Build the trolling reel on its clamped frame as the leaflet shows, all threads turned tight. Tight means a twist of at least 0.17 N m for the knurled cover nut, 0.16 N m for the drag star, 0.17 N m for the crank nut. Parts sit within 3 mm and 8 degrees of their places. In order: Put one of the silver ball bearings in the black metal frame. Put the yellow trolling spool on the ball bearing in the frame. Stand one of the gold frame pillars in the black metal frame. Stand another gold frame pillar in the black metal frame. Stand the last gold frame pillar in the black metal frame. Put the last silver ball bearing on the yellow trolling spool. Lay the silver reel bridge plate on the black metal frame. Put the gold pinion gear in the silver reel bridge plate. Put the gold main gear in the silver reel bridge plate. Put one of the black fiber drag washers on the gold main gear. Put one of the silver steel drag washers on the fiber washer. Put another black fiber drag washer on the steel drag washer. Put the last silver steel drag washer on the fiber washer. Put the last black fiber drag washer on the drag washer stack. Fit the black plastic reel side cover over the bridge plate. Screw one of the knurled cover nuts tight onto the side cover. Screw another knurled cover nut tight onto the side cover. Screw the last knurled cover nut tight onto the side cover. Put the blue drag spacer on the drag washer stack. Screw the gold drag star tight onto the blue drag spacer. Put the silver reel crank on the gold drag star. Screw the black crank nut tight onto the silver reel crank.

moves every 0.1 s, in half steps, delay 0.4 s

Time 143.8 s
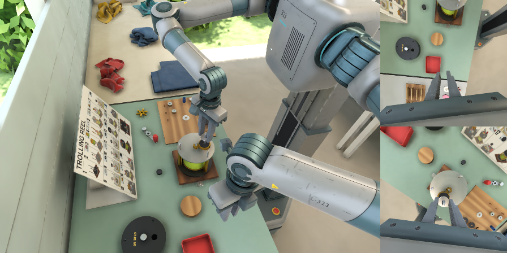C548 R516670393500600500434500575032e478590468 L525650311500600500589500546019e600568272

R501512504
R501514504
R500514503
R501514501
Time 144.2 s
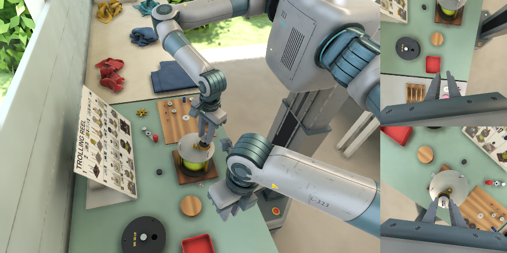C548 R516672393500600500434500575032e478591468 L525650311500600500589500546019e600569272

R501512501
R503514503
R503514503
R503512503
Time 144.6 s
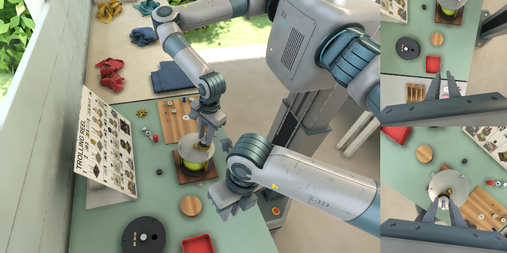C548 R516675393500600500434500575032e478593468 L525650311500600500589500546019e600569272

R501508501
R501508501
R501506501
hold
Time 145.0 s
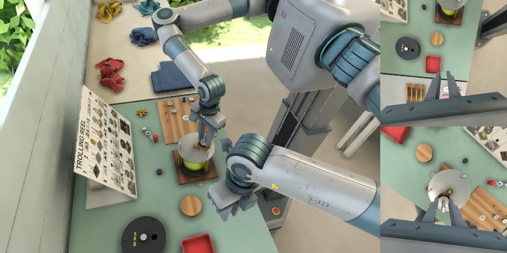C548 R516678393500600500434500575032e478595468 L525650310500600500589500546019e600569272

R500502503
hold
hold
R501500504500500500514
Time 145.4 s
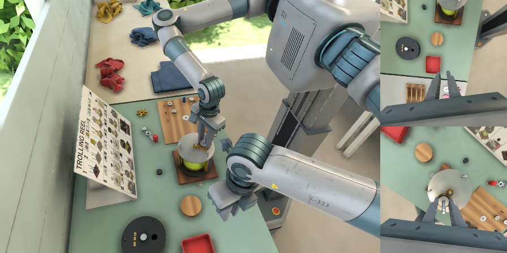C548 R516679393500600500434500575032e479596468 L525650311500600500589500546019e600569272

hold
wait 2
R503492503
R501478501
R501456501
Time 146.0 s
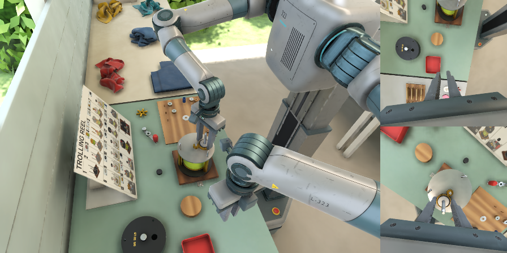C548 R516679393500600500434500575046e479596468 L525650310500600500589500546019e600569272

R501432501
R503410509
R505394526500496500500
R506410558500490500500
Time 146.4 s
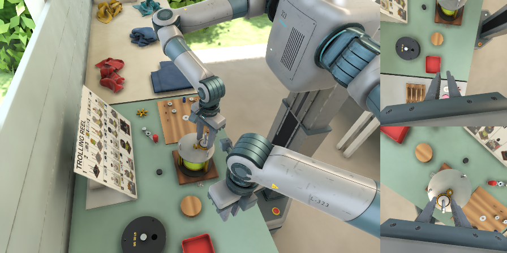C548 R516676393500600500434500575046e478594468 L525650311500600500589500546019e600569272

R510456602500482500500e481464580
R512510636500476500513
R515548653500470500500
R516572654501468499500
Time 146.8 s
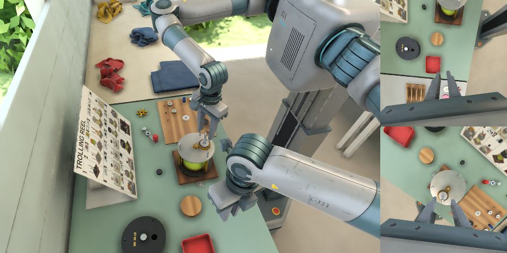C548 R516661396500600500432500574046e476585471 L525650310500600500589500546019e600569272

R517584652501466499500
R518594644501464499500e513554627
R517602637500464500500e520552626
R515610625500466500500
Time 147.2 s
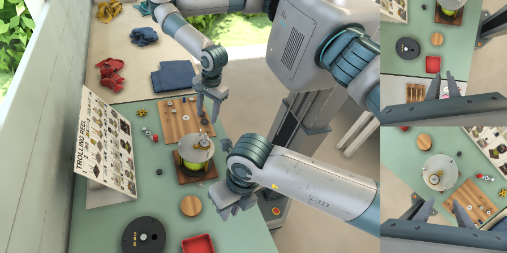C548 R518666419499600499422500562059e474587490 L525650311500600500589500546019e600569272

R513614608500470500500
R510612585501474501500
R508602557501480501500e525556546
R505582534501486501500e517542523
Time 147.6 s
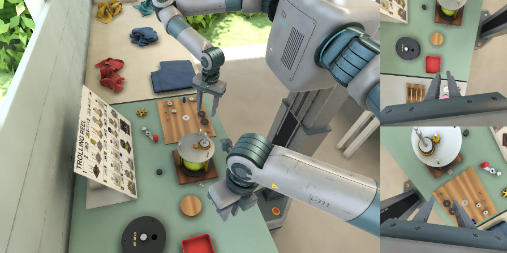C548 R520682441500600499411500546059e476596511 L525650311500600500589500546019e600568272

R503560517500492500500
R501538507
R501518504500498500500
hold
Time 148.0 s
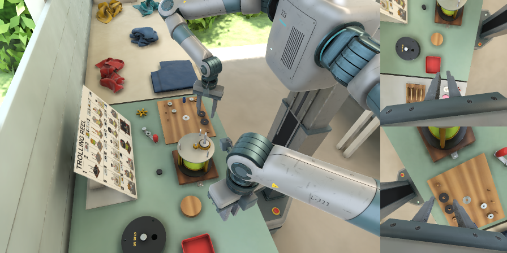C548 R521700452500600500406500534059e481606521 L525650311500600500589500546019e600569272

hold
hold
R501504501
R503510500
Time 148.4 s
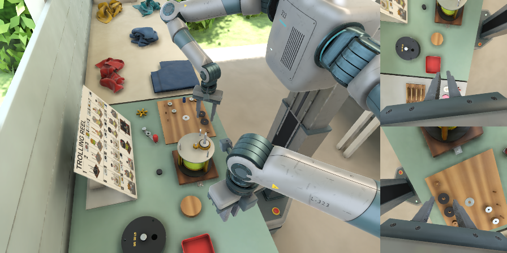C548 R521704453500600500405500532059e482608522 L525650311500600500589500546019e600569272

R503520500
R501528501
R501530501
R499526501
R501518501
